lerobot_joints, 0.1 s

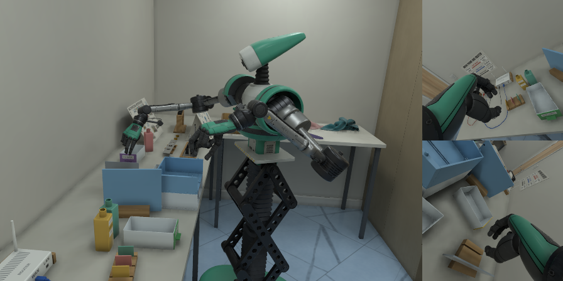R joints 55 54 -56 82 90 -53 -61, 574 -261 161, 30 -10 -95, 35 94 2, 22, tips 15 28 124, 23 65 125, 6 65 125, -10 40 66, -21 39 59. L joints -32 55 63 131 76 -69 5, 379 427 373, 34 -2 -94, -93 9 -34, 26, tips 15 -26 125, 23 -67 125, 7 -67 125, -10 -41 66, -22 -39 59. Torso joints 386. Base. Camera 627 1395 719, -26 -92 -29, -96 26 4
{"right_j1.pos": 54.5, "right_j2.pos": 54.0, "right_j3.pos": -56.3, "right_j4.pos": 82.3, "right_j5.pos": 90.2, "right_j6.pos": -53.2, "right_j7.pos": -60.6, "right_grip.pos": 23, "right_thumb_x.pos": 14.9, "right_thumb_y.pos": 28.2, "right_thumb_z.pos": 124.2, "right_index_x.pos": 23.4, "right_index_y.pos": 65.0, "right_index_z.pos": 125.5, "right_middle_x.pos": 6.0, "right_middle_y.pos": 65.5, "right_middle_z.pos": 125.0, "right_ring_x.pos": -9.9, "right_ring_y.pos": 40.0, "right_ring_z.pos": 65.9, "right_little_x.pos": -21.1, "right_little_y.pos": 39.2, "right_little_z.pos": 59.4, "left_j1.pos": -32.5, "left_j2.pos": 55.4, "left_j3.pos": 63.2, "left_j4.pos": 130.5, "left_j5.pos": 76.0, "left_j6.pos": -68.9, "left_j7.pos": 4.5, "left_grip.pos": 27, "left_thumb_x.pos": 15.3, "left_thumb_y.pos": -26.0, "left_thumb_z.pos": 124.8, "left_index_x.pos": 23.5, "left_index_y.pos": -67.4, "left_index_z.pos": 125.2, "left_middle_x.pos": 6.7, "left_middle_y.pos": -67.2, "left_middle_z.pos": 125.2, "left_ring_x.pos": -9.8, "left_ring_y.pos": -40.6, "left_ring_z.pos": 65.9, "left_little_x.pos": -21.5, "left_little_y.pos": -39.0, "left_little_z.pos": 59.3, "t1.pos": 385.5, "forward.pos": 0.0, "left.pos": 0.0, "turn_left.pos": 0.0}

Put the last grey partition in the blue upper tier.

{"right_j1.pos": 54.5, "right_j2.pos": 49.6, "right_j3.pos": -54.1, "right_j4.pos": 68.5, "right_j5.pos": 96.0, "right_j6.pos": -56.1, "right_j7.pos": -74.6, "right_grip.pos": 23, "right_thumb_x.pos": 15.1, "right_thumb_y.pos": 28.3, "right_thumb_z.pos": 124.3, "right_index_x.pos": 23.3, "right_index_y.pos": 64.9, "right_index_z.pos": 125.5, "right_middle_x.pos": 5.9, "right_middle_y.pos": 65.5, "right_middle_z.pos": 125.0, "right_ring_x.pos": -10.0, "right_ring_y.pos": 40.2, "right_ring_z.pos": 65.6, "right_little_x.pos": -20.9, "right_little_y.pos": 39.1, "right_little_z.pos": 59.5, "left_j1.pos": -32.5, "left_j2.pos": 55.4, "left_j3.pos": 63.1, "left_j4.pos": 130.5, "left_j5.pos": 76.0, "left_j6.pos": -68.9, "left_j7.pos": 4.5, "left_grip.pos": 27, "left_thumb_x.pos": 15.4, "left_thumb_y.pos": -26.1, "left_thumb_z.pos": 124.8, "left_index_x.pos": 23.7, "left_index_y.pos": -66.8, "left_index_z.pos": 125.5, "left_middle_x.pos": 6.8, "left_middle_y.pos": -67.4, "left_middle_z.pos": 125.3, "left_ring_x.pos": -9.8, "left_ring_y.pos": -40.7, "left_ring_z.pos": 66.0, "left_little_x.pos": -21.3, "left_little_y.pos": -38.9, "left_little_z.pos": 59.3, "t1.pos": 385.5, "forward.pos": -0.1, "left.pos": 0.0, "turn_left.pos": 0.0}
